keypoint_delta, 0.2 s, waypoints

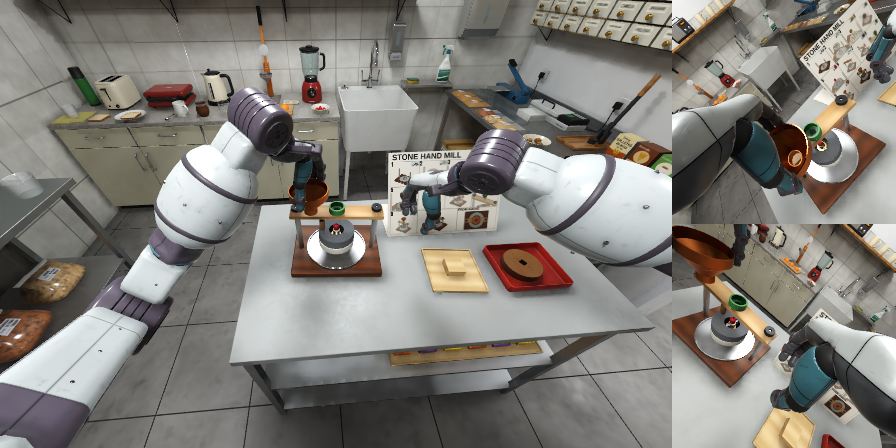R 211 442 480, 0 100 0, -28 0 96, 55, tips 21 20 153, 34 95 154, 9 96 155. L -71 393 530, 0 100 0, -30 0 -95, 94, tips 22 -2 154, 34 -117 155, 9 -116 155. Base. Head 1 44. Camera 689, 0 69 72, 100 0 0

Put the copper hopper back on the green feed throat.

R539504484499500502501500493t500500500i500500500m500500500 L541476523504501517496499488t500473500i499508502m500516499 B500500500
